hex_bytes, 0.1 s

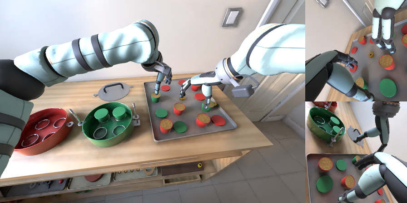R 134 242 261, 0 100 0, -72 0 70, 72, tips 13 -3 105, 18 81 106, 4 81 106. L 37 243 343, 0 100 0, -58 0 -81, 72, tips 13 3 105, 18 -81 105, 3 -81 105. Base. Head 4 29. Camera 416, -1 69 73, 100 2 0

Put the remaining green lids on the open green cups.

81D82890D8038017DC1C68008008008008008008008008008037FA90C7FE80079B1B4800800800800800800800800800800800800800800
